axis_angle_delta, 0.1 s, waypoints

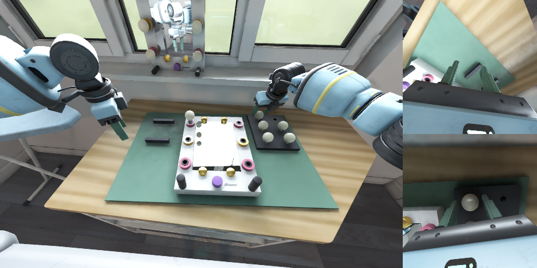R 734 -234 63, 30 6 -95, 21 -98 1, 55. L 498 272 154, 0 0 -100, 85 53 0, 50. Base. Camera 221 5 457, 67 5 -74, 7 -100 0

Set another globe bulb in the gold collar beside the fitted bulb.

right position: -0.1 0.0 -1.2; rotation: -0.32 -0.91 -0.26 0.1
left position: -0.1 0.0 0.1
base: 0.0 -0.1 0.0
